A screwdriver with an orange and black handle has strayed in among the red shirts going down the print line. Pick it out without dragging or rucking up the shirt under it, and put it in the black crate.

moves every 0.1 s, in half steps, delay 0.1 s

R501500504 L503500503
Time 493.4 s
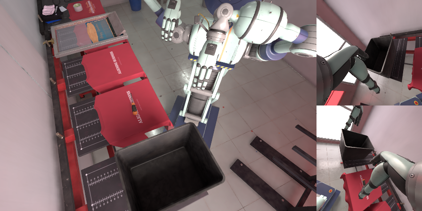C558 R513628434500600500464500407096t515488623i521606624m504606625r487607622e468606517 L538628366500600499537501593096t515512623i521394624m504394625r487393622e628596378

R501492504 L501494504
R501478504e498472483 L501478504e490492490
R503462503e498452483 L501460504e490474490
R503450503e498440483 L501448504e490462490
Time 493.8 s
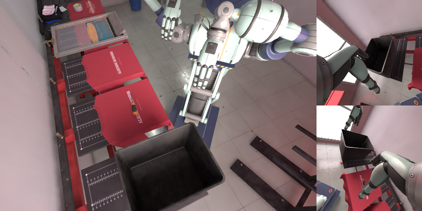C558 R513625434500600500464500407096t515488623i521606624m504606625r487607622e468605517 L538625366500600499537501593096t515512623i521394624m504394625r487393622e628595378

R503454503e498444483 L501454504e489466488
R501460504e496450484 L501462504e491470487
R501474504e496462484 L500476503e491482487
hold
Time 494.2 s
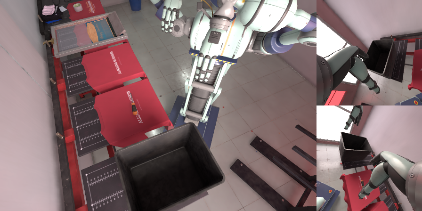C558 R513616434500600500464500407096t515488623i521606624m504606625r487607622e468595517 L538616366500600499537501593096t515512623i521394624m504394625r487393622e628585378

hold
hold
hold
hold
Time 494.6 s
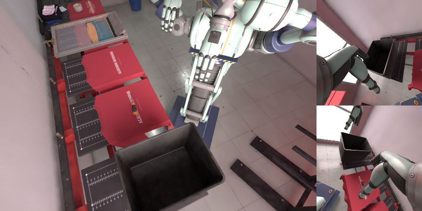C558 R513616434500600500464500407096t515488623i521606624m504606625r487607622e468593517 L538616366500600499537501593096t515512623i521394624m504394625r487393622e629583378

hold
R503500503500500497500
R504502502502502493500
R506506503503504489500
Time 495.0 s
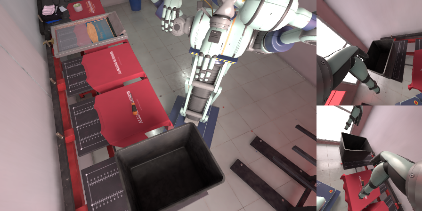C558 R514616434501600500464501407096t515488623i521606624m504606625r487607622e468594517 L538616366500600499537501593096t515512623i521394624m504394625r487393622e629583378

R508508503505504482500
R513510502508506476500e493496484
R515510502508508471500e495496486
R518510502510510466500e492500486
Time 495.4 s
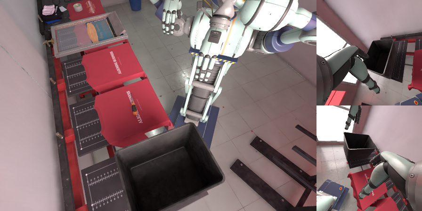C558 R516618434515599505461510409096t515488623i521606624m504606625r487607622e467595516 L538616366500600499537501593096t515512623i521394624m504394625r487393622e629583378

R521510502513512461500e488502481
R523510501516514455500e488504481
R524506499516518450500e488504481
R524502497518520445500e486506483
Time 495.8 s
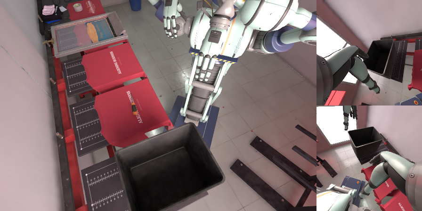C558 R521620434545589511459531415096t515488623i521606624m504606625r487607622e465597516 L538616366500600499537501593096t515512623i521394624m504394625r487393622e629584378

R526496495522522441500e485506481
R524490494525526436500e485508481
R522484488529530432500e485510481
R515476481534532428500e484510480
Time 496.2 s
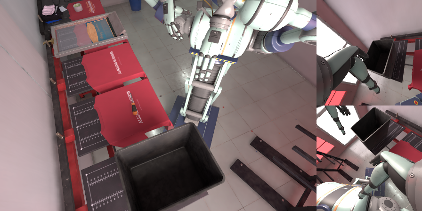C558 R528618432580558513466562430096t515488623i521606624m504606625r487607622e462602516 L538616366500600499537501593096t515512623i521394624m504394625r487393622e629583378

R507470475537534425500e484512480
R495464469542536422500e482512481
R484462463547538418500e482514481
R469464455551540417500e484516482
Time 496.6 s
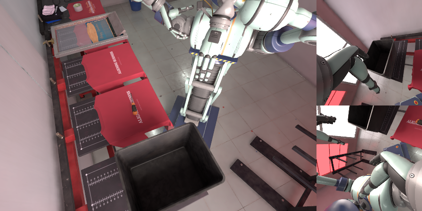C558 R529610425600504498495591458096t515488623i521606624m504606625r487607622e458608515 L538616366500600499537501593096t515512623i521394624m504394625r487393622e629584378

R452468449557540414500e484518482
R434478441561540410500e485518484
R417492435566538409500e486512483
R405512430571536406500e485512478
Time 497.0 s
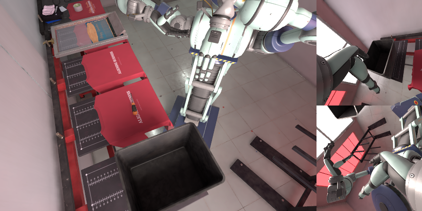C558 R518603410579453461548587492096t515488623i521606624m504606625r487607622e454615516 L538616366500600499537501593096t515512623i521394624m504394625r487393622e629584378

R394534427574536404500e481520474
R385560429577534401500e478530474
R382586435580532398500e476540471
R386616442583528395500e471554469
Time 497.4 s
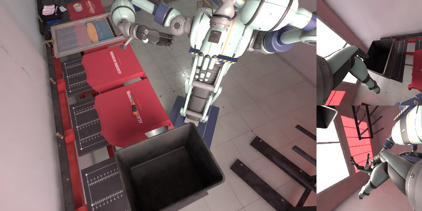C558 R493612392525449418594532509096t515488623i521606624m504606625r487607622e453619515 L538616366500600499537501593096t515512623i521394624m504394625r487393622e629583378

R394642451583526395500e470562471
R398662461580530398500e471570469
R393656471566542425500e475580476
R390634476551548464500e477584478
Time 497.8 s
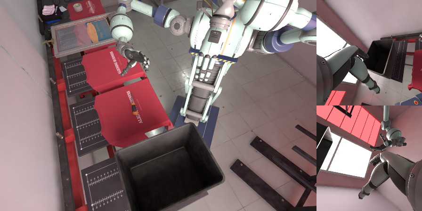C558 R468644380483503401591461484096t515488623i521606624m504606625r487607622e450626513 L538616366500600499537501593096t515512623i521394624m504394625r487393622e629584378

R396616482544544492500e478582474
R413610488545536502500e477580467
R428614496548528502500e480578464
R446608501549520503500e482572457
